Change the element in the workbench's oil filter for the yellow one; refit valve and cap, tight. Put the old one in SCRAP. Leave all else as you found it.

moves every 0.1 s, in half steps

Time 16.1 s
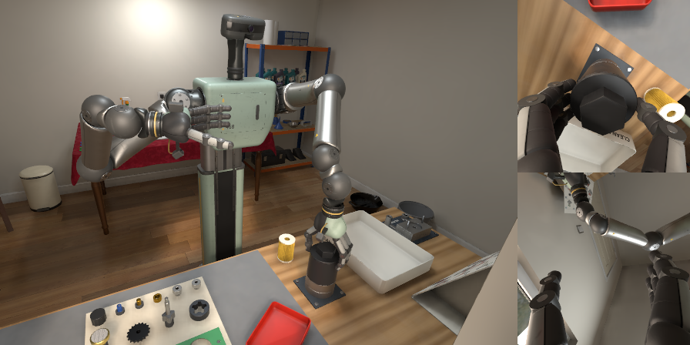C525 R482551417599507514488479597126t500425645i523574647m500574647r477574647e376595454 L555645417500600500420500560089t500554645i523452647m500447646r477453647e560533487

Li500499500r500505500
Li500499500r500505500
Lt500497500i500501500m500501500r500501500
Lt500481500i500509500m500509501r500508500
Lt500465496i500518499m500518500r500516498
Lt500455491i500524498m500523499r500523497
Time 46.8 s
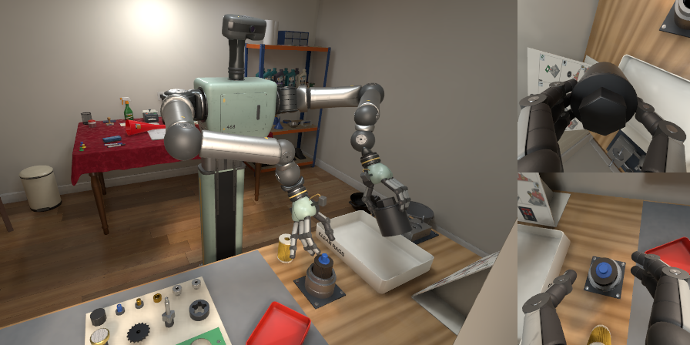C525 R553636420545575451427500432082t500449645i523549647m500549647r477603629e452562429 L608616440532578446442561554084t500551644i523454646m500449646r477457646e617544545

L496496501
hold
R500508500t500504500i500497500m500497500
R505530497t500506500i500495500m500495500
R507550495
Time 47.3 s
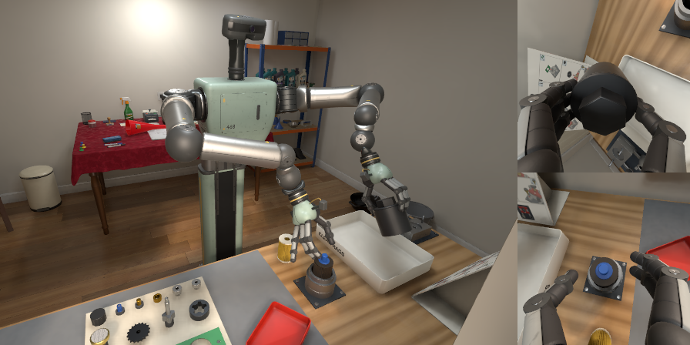C525 R554640419545575451427500432076t500452645i523546647m500546647r477603629e453564429 L608616440532578446442561554084t500551644i523454646m500449646r477457646e617544545

R505562497t500503500i500498500m500498500r500500501
R500560498t500514499i500490499m500490499r500496504
R498548502t500499500i500499500m500499500r500499500
R498530502t500502500i500497500m500497500
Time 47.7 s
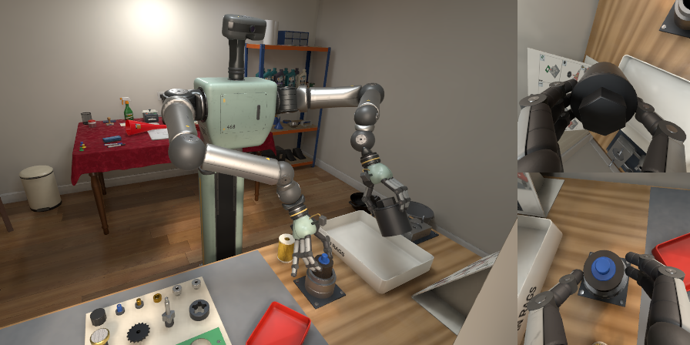C525 R555652419545575451427500432064t500459645i523541647m500541647r477600631e454570430 L608616440532578446442561554084t500551644i523454646m500449646r477457646e617544545

R496514501t500495500i500503500m500503500r500502498
R496502501r500504496
Ri500502500m500502500r500504496
hold
Rt500504500i500496500m500496500r500503497
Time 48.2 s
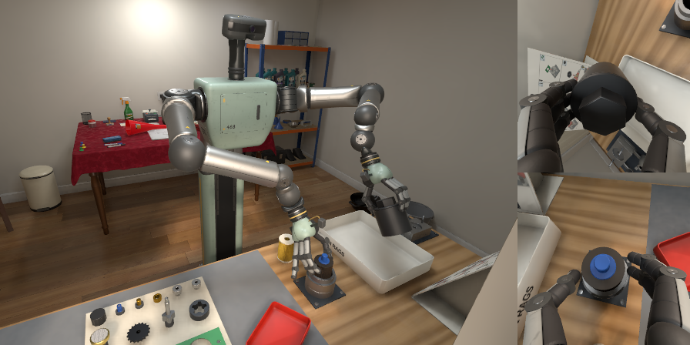C525 R555654419545575451427500432070t500455645i523543647m500543647r477599632e454572430 L608616440532578446442561554084t500551644i523454646m500449646r477457646e617544545

Rt500505500i500495500m500495500
Rt500505500
Rt500505500i500495500m500495500
Rt500505500i500495500m500495500
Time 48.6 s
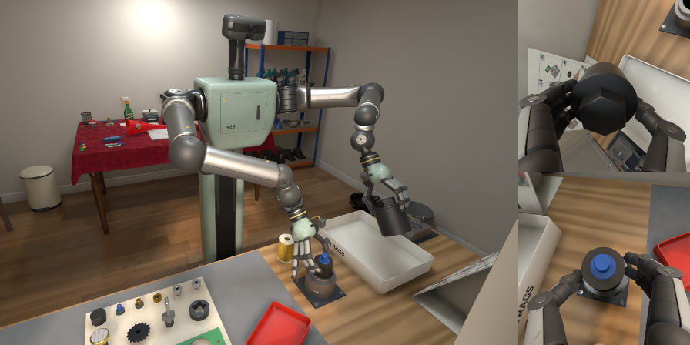C525 R555654419545575451427500432059t500460645i523537647m500537647r477599633e454571430 L608616440532578446442561554084t500551644i523454646m500449646r477457646e617544545

Rt500505500i500495500m500495500
Rt500505500i500495500m500495500
Rt500505500i500495500m500499500
Rt500499500i500495500
Rt500506499i500496499m500495499
Rt500521494i500484496m500482496r500501499
Rt500535487i500474492m500472492r500498502
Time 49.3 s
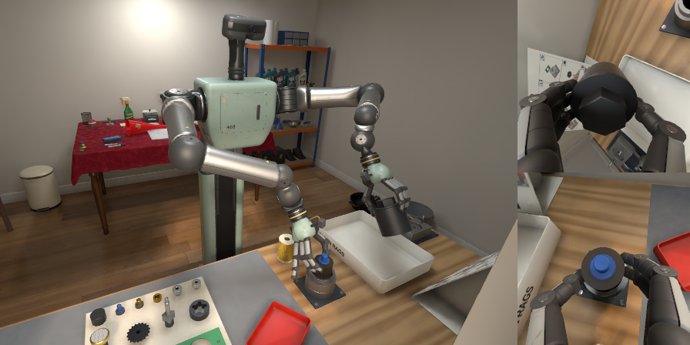C525 R555654419545575451427500432050t500465644i523532646m500533646r477598633e454571430 L608616440532578446442561554084t500551644i523454646m500449646r477457646e617544545

R498490502t500539484i500470490m500469490r500495504
R498478502t500539484i500470490m500468490r500494504
R498454502i500470490r500494504
R498428502t500538485r500495504
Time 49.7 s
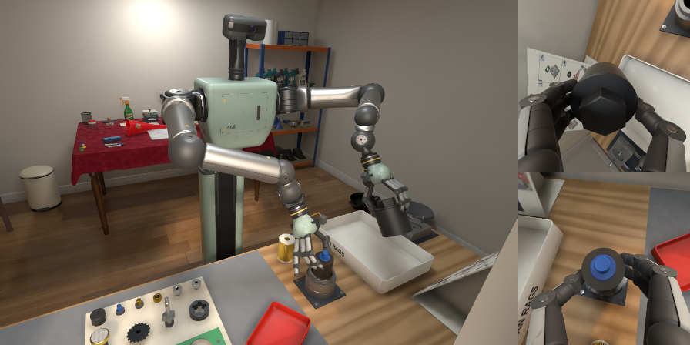C525 R555649418544576452427500432049t500466644i523531646m500533646r477591638e454570430 L608617440532578446442561554084t500551644i523454646m500449646r477457646e617544545

R491414496r500493504
R477404483498502498500
R457426461498506500500
R437482440500510502500r500496502
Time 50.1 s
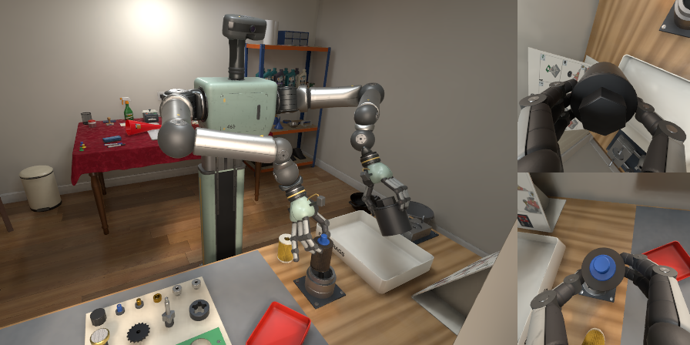C525 R549632413544575450425500434049t500466644i523531646m500533646r477585642e448561428 L608616441532578446442561553084t500551644i523454646m500449646r477457646e617544545

R429522425500512500500r500495502
R426534420500512500500
R426532420500510500500r500496502
R428528424500510500500
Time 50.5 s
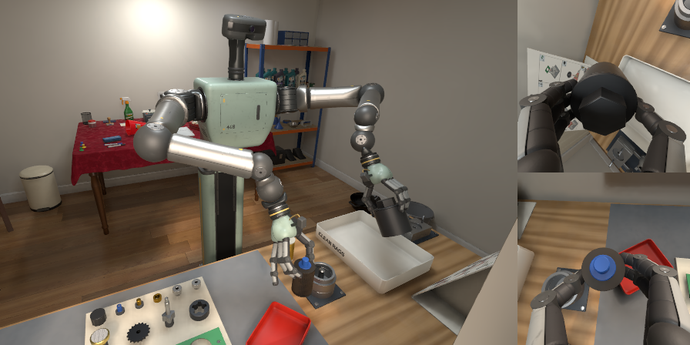C525 R534640395539575447419500441049t500466644i523531646m500533646r477580644e434563426 L608617440532578446442561554084t500551644i523454646m500449646r477457646e617544545

R428528424500512500500
R431528427500512500500
R441524437498510500500
R455516452498508500500
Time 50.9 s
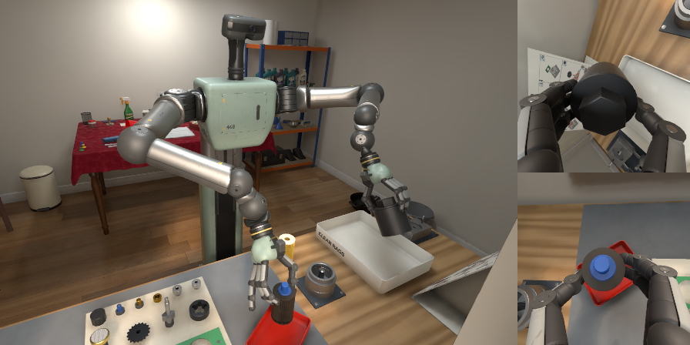C525 R520646379534575444415500448049t500466644i523531646m500533646r477579645e423565426 L608616440532578446442561554084t500551644i523454646m500449646r477457646e617544545

R473508472
R487502491
R496498501
hold
hold
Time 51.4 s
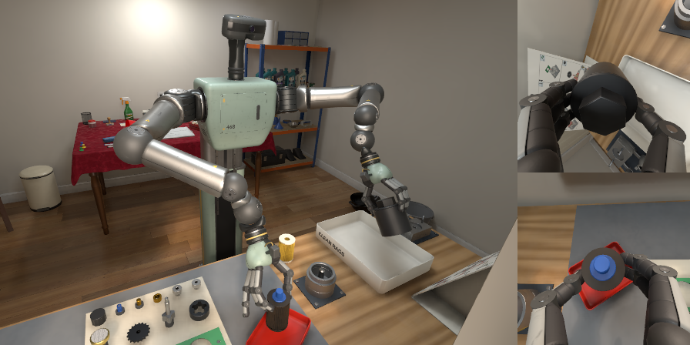C525 R518647377534575443414500448049t500466644i523531646m500533646r477579645e421566426 L608616440532578446442561554084t500551644i523454646m500449646r477457646e617544545

R507512495
R512528490
R509542494
R505544497
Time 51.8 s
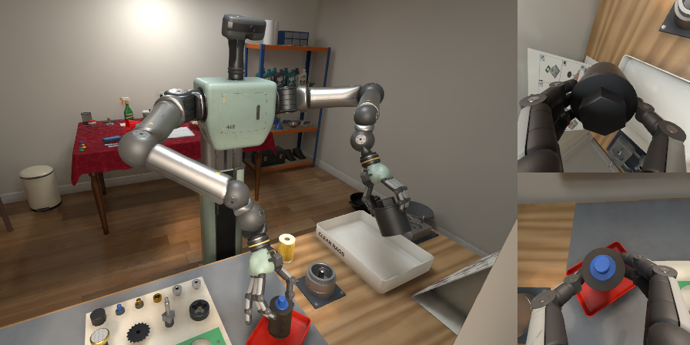C525 R520652375534575443414500449049t500466644i523531646m500533646r477579645e424569426 L608616440532578446442561554084t500551644i523454646m500449646r477457646e617544545

R500538502
R498528502
R498520502
R500512502
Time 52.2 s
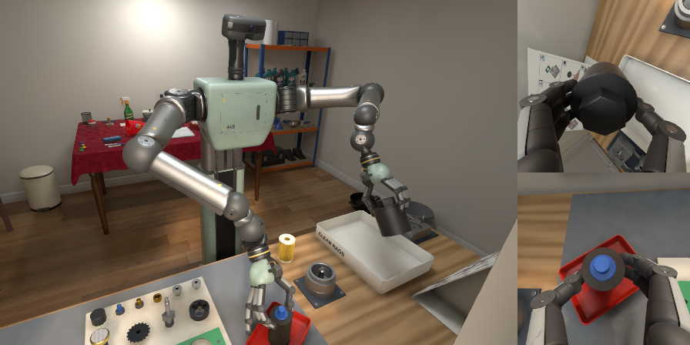C525 R520660375534575443414500448049t500466644i523531646m500533646r477579645e426572427 L608616440532578446442561554084t500551644i523454646m500449646r477457646e617544545

R500504502
hold
hold
R498506502t500520495i500484497m500483497
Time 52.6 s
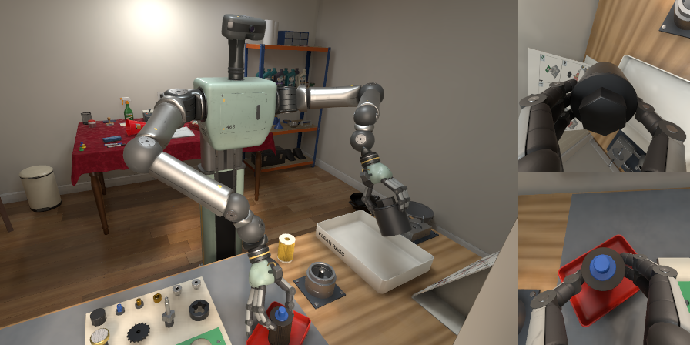C525 R520660375534575443414500449049t500466644i523531646m500533646r477579645e426573427 L608616440532578446442561554084t500551644i523454646m500449646r477457646e617544545

Rt500501500i500499500m500499500
Rt500499500i500501500m500501500
hold
Rt500499500
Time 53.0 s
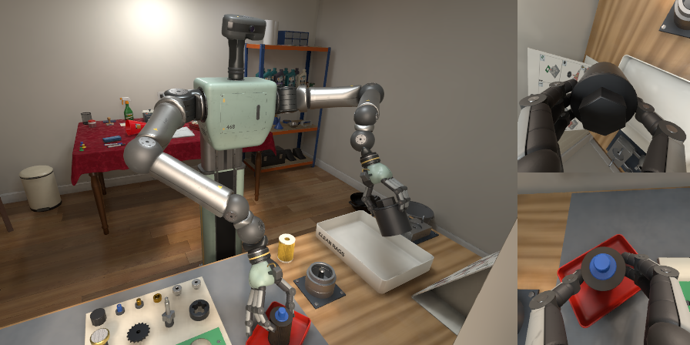C525 R520661375534575443414500449053t500464644i523533647m500536646r477579645e426573427 L608616440532578446442561554084t500551644i523454646m500449646r477457646e617544545

R500496502i500500499m500501500
R498472502t500496500i500505500m500504500r500502499
R499446504t500491500i500511500m500509500r500512493
R499420514t500488500i500513500m500511500r500514492
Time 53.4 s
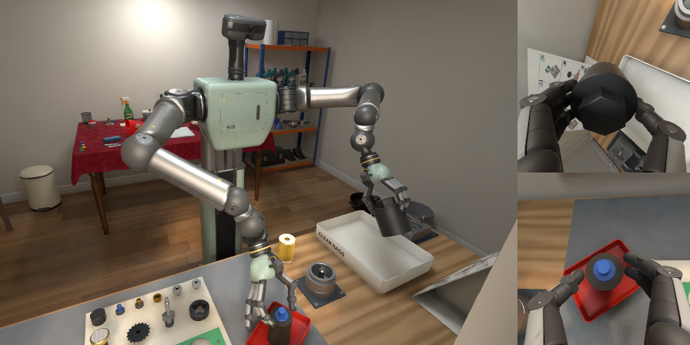C525 R520654375534575443414500448063t500460644i523539647m500541646r477584642e425570427 L608616440532578446442561554084t500551644i523454646m500449646r477457646e617544545

R500414531502498500500t500491500i500509500m500507500r500516490
R506436562502494500500i500504500r500513491
R510472594500490500500r500510492
R509494608500490502500r500507494e507496497
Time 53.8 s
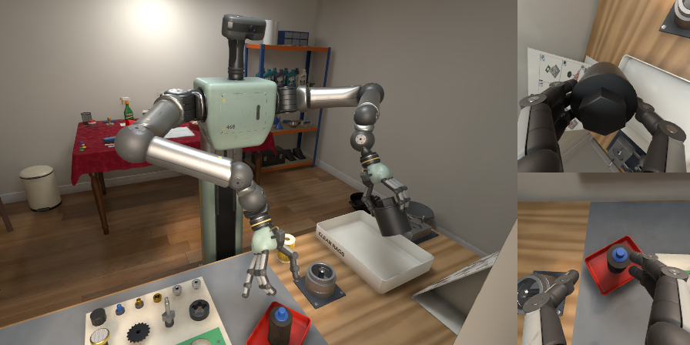C525 R522643391537575445417500444075t500453644i523546646m500546646r477599632e422565426 L608616440532578446442561554084t500551644i523454646m500449646r477457646e617544545

R510500612502490502500t500500501e517498497
R512500613502488500500e519502498
R510502612502488500500
R509502610502490502500
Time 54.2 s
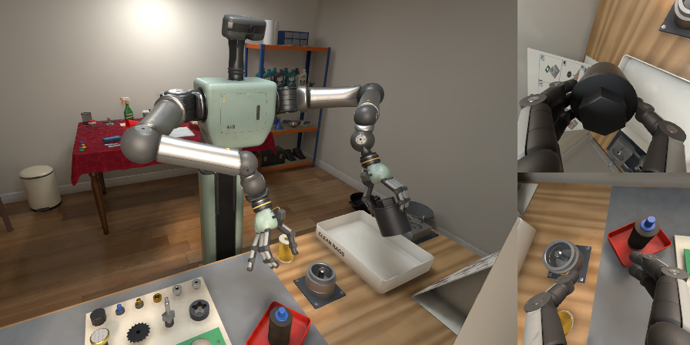C525 R524643415541576449422500437075t500453645i523546646m500546646r477602629e426565426 L608616440532578446442561554084t500551644i523454646m500449646r477457646e617544545

R510502610502490500500
R510502610500488500500
R510502612500488502500
R511502608502490502500e588492510
